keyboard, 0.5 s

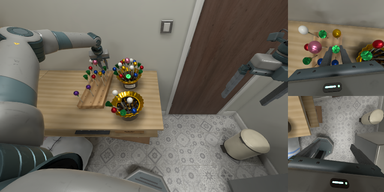R 395 317 273, 0 100 0, 96 0 -28, 128. L -329 502 768, -8 95 31, 97 0 24, 32. Base. Camera 644, 0 75 67, 100 0 0

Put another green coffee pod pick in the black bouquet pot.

L> d1 r31 x1
